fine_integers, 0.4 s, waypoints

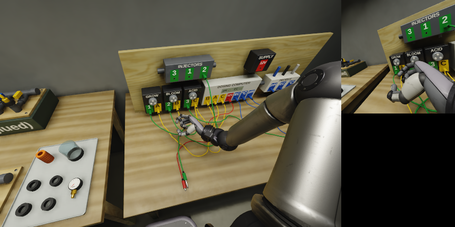R 451 -108 150, 16 92 -36, 98 -11 16, 14, tips 14 20 90, 14 58 92, 5 36 62, -9 34 55. Base. Head -12 48. Camera 127 -19 603, 66 -14 -74, -21 -98 0
45133,-10801,14964,-15282,-15283,-12140,1421,1407,2048,9028,1418,5846,9178,495,3610,6181,-864,3386,5550,0,0,0,-2086,8361

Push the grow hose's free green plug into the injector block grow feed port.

40786,-10938,12753,-10697,-18786,-7282,1429,1395,2118,9065,1466,5821,9195,497,3636,6129,-862,3396,5492,0,-23,-1,-2079,8360
